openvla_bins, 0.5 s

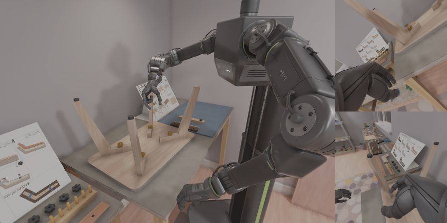R -57 -28 781, 41 90 -14, -91 39 -17, 23, tips 12 15 104, 13 64 106, 5 37 62, -8 34 55, -18 33 50. L 69 324 625, -19 89 42, 95 27 -14, 13, tips 13 -27 104, 17 -52 106, 3 -52 105, -11 -52 102, -23 -54 92. Base. Camera 605, -1 -92 -39

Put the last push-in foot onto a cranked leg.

169 114 227 131 151 114 69 128 128 128 128 128 128 128 128 128 128 128 128 128 128 128 128 128 128 128 128 128 40 128 128 128 128 128 128 128 128 128 128 128 128 128 128 128 128 128 128
